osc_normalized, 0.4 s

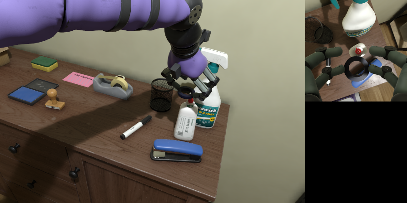R 636 -412 191, 42 -14 -90, -32 -95 0, 41, tips 18 -29 131, 18 28 131, -18 29 131, -18 -29 131. Camera 128 -469 518, 76 24 -61, 35 -93 7

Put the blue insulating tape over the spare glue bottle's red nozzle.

[0.148, -0.075, -0.131, 0.000, 0.000, -0.001, 0.35, 0.000, 0.000, 0.000, 0.000, 0.000, 0.000, 0.000, 0.000, 0.000, 0.000, -0.006, -0.006]
